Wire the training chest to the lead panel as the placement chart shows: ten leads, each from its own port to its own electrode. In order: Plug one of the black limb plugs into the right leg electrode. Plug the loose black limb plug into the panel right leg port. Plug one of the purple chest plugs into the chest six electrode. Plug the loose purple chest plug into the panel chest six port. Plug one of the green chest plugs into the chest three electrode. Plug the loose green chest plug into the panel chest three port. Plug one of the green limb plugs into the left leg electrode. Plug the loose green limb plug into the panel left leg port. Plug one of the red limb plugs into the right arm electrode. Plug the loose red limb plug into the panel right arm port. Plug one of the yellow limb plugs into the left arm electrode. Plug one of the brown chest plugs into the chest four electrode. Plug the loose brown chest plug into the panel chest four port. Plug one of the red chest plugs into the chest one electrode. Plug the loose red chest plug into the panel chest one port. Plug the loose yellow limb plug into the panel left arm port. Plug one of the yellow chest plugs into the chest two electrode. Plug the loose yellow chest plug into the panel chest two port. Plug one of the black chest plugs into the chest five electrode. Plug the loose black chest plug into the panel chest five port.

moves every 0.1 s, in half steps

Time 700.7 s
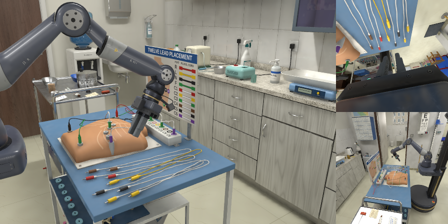C519 R470600477455582466560500420021e430505476

R530578511491500512500
R527584508491502512500
R521584505493502511500
R514574503494502509500
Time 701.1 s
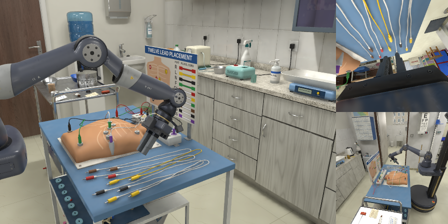C519 R477620480446575461559500419021e440528480

R508562502494502507500
R504546501
R500530500500500502500
R498514500
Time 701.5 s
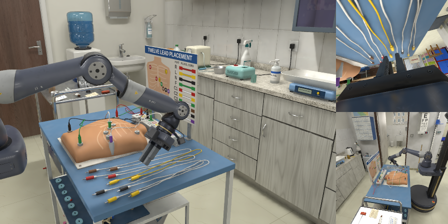C519 R478629480444572459559500419021e442542481

hold
hold
R484506488498500501494
R471516477494500507500
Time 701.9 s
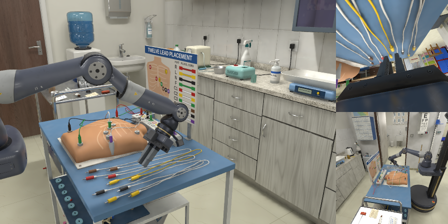C519 R476631479443571458559500419015e442542481

R466524471490502514500
R467530474488502518500
R477532482491502512500
R489526493
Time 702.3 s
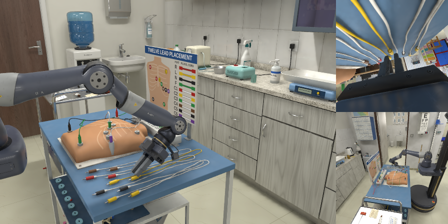C519 R470637474435562455557500418015e443549480

R497518497
R498512500
R498508500
R498506500500500500485
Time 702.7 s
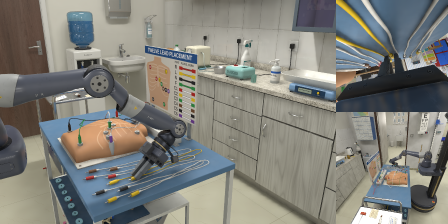C519 R470639474435562455557500418015e443552480

hold
R498502500
hold
hold
hold
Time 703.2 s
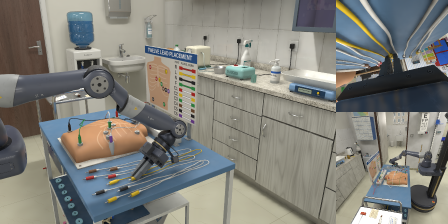C519 R470639474435561454557500418010e443553480

hold
R498482501503500497500
R497460503506500491500
R497436505510498484500
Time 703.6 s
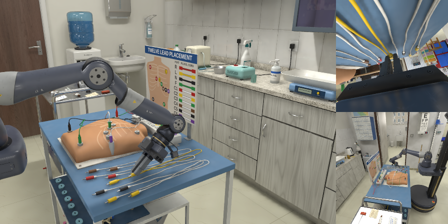C519 R470634474438565456558499418010e443546480

R498422508514498477500
R497420512515498471500
R496422516516498469500
R497426522516498467500
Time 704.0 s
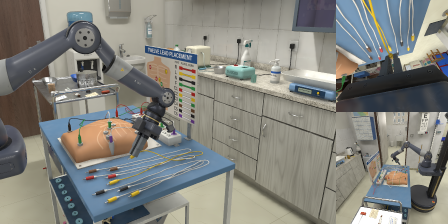C519 R469617478456582463559496419010e436517479

R498434524518498467500
R497438528518496467500
R495442532518496469500
R496446536518498469500
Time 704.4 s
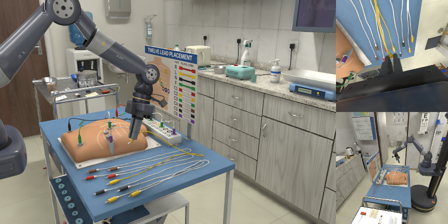C519 R469604484478594474559492420010e423496477

R497450538520498468500
R496454544520496468500
R495460546520494470500
R494464550520494470500
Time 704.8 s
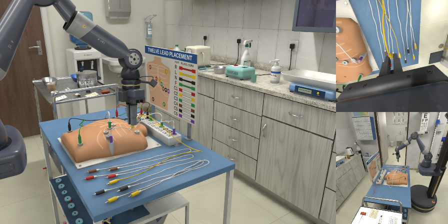C519 R468595494502599489560490421010e410483475

R495470556521494470500
R495478563523494473500
R494484568523494473500
R495494575525494473500
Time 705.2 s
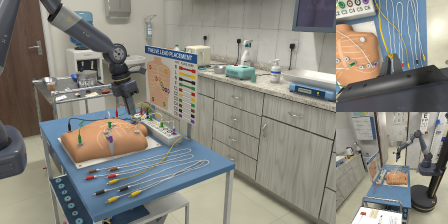C519 R467591509524597506561490422010e400477475

R496506579527494473500
R497520583528494476500
R498534588528494478500
R498552586527496480500
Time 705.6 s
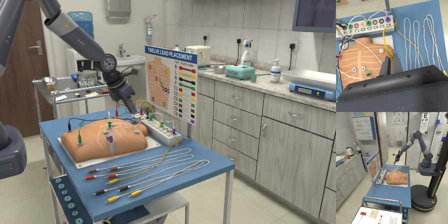C519 R467597528540588526563495423010e399478481

R500564578525498481500
R502566560520500484500
R502564542515500489500
R500552525510502494500
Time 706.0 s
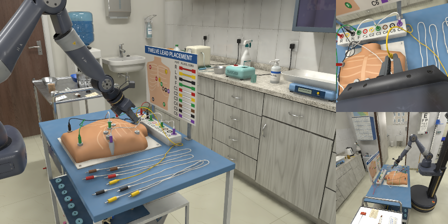C519 R467611540548579538563499422010e407489492

R501536513
R501516504502500500500
R499504498
hold
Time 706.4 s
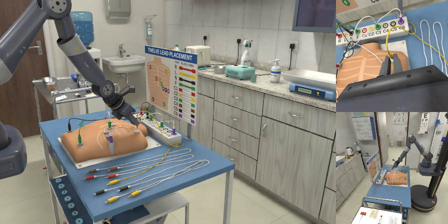C519 R467614541548579539563500422010e409492495

hold
hold
hold
hold
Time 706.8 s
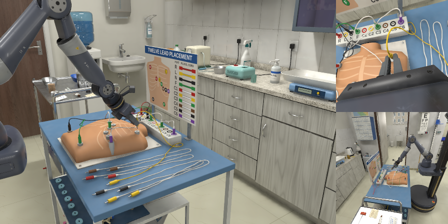C519 R467614541548579539563500422010e409492495

hold
R498504501
R495510505
R495512503
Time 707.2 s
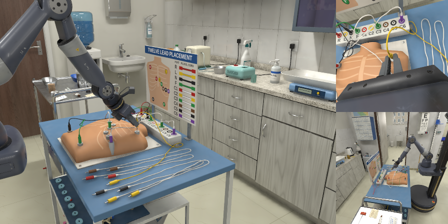C519 R467616542548579539563500422010e409493495

R498512500
R500510498
R500508500
R500506500
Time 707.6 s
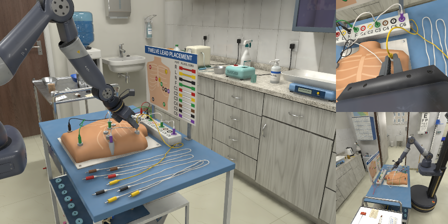C519 R467618542548579539563500422010e410495496

R502506500
R502504500
hold
hold
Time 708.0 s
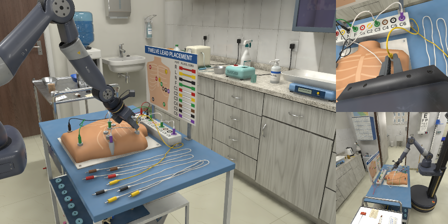C519 R467619542548579539563500422010e411496497

hold
R500512498
R499524498
R499526498
R499524498
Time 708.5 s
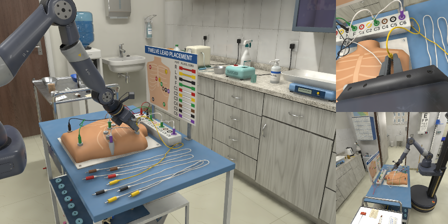C519 R467621542549578540563500422010e412498498

hold
R500520498
R500510498
R500500498
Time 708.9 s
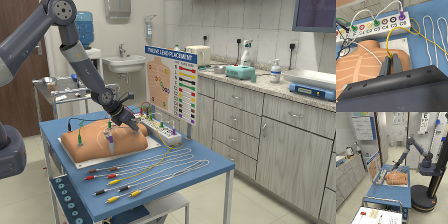C519 R467621542549577540563500422010e412498498

R500496498
hold
hold
R499496498500500500511
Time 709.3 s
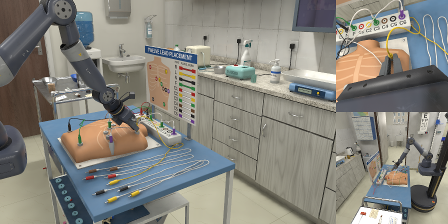C519 R467621542548579539563500422010e412497498

hold
R499498498
hold
hold
hold
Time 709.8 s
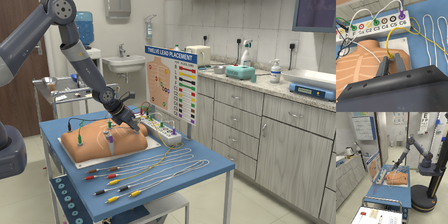C519 R467620542548579539563500422021e412497497

R494480492500500502500
R487458487497500505500
R479438476491500510500
R471430464486502515500
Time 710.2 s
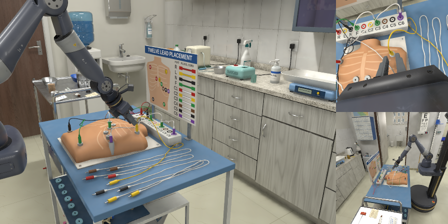C519 R463611538543583535563500422021e407490493

R465428449482504523500
R460436435479504528500
R459454431479504530500
R461472431477506529500
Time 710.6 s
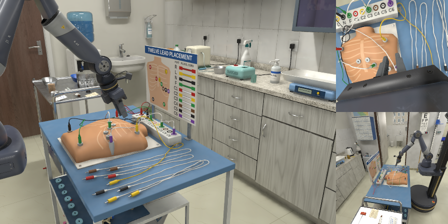C519 R456599526529593522560500420021e397478483

R464488436477508529500
R469498439478508532500
R471508442478506532500
R474512445480506532500
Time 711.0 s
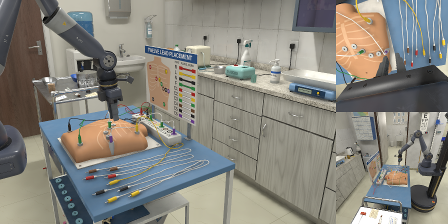C519 R448599512505600503556500417021e397477479

R475518449480508530500
R478522454480508530500
R480528456480506532500
R481530459480506532500
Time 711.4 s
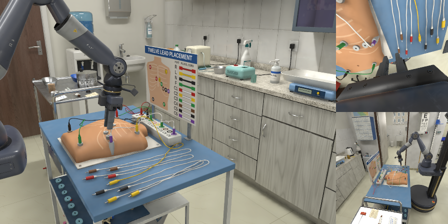C519 R444604502480597489551500414021e405482481

R482534463480506532500
R483538467482506531500
R485542468482506533500
R486544472482504533500
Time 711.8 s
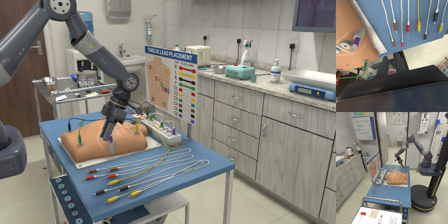C519 R441611495460589478547500412021e417493484

R487550476484504531500
R489554479484504531500
R491550486485502529500
R494546490488500524500
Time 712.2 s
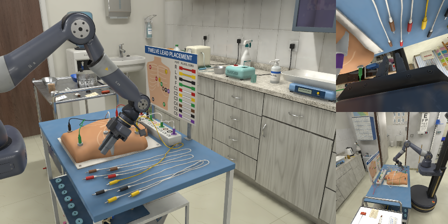C519 R438624491438572468545500411021e429511488

R495538495492500515500
R497528495496500509500
R499514498
hold
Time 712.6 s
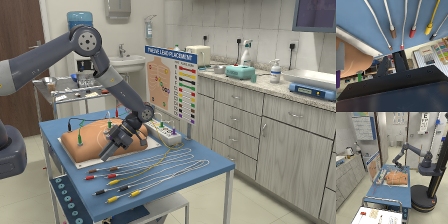C519 R438629491433567466545500411021e433521489

hold
R483506492500500500500
R467514484497500503500
R459524482496502507500
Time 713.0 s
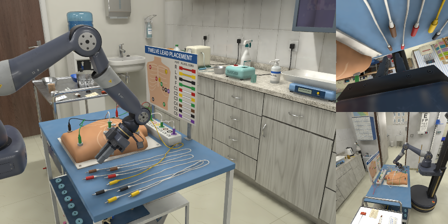C519 R434631489432565466545500411021e433521490

R461534483496504509500
R474532488496502507500
R487526493
R497518497
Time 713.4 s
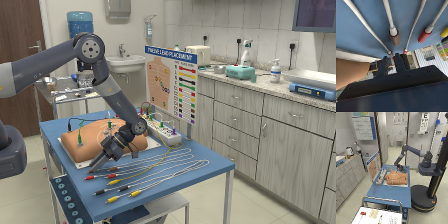C519 R429638487429561465544500410021e435527490

R500512500
R500508500
R498506500500500498479
R499502498
